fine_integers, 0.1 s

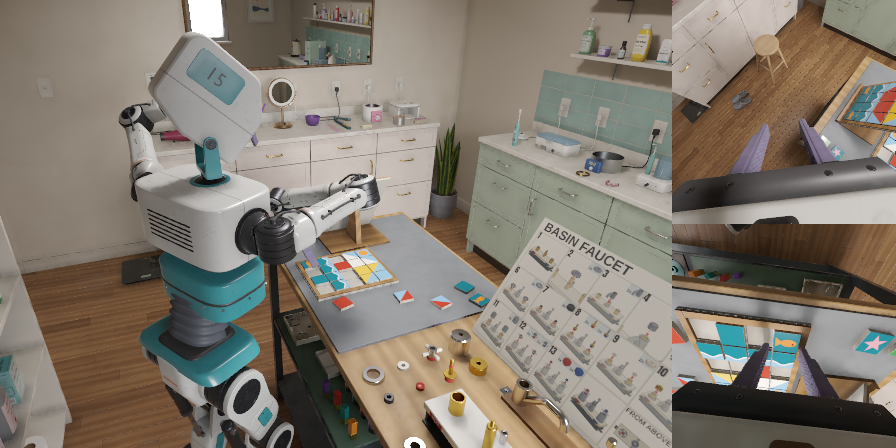R 409 -49 47, 36 -22 -91, 53 85 0, 55. L 503 321 370, 48 13 -87, 26 -97 0, 55. Base. Camera -624 -900 850, 72 52 -45, 59 -81 1
40880,-4924,4706,7528,26144,-1611,5516,50256,32067,37011,-29470,-3859,-7870,5517,0,0,0

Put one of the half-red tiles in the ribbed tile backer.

41079,-7460,6223,9130,26057,-1801,6416,50251,32058,37019,-29490,-3879,-7854,5517,0,-1,1
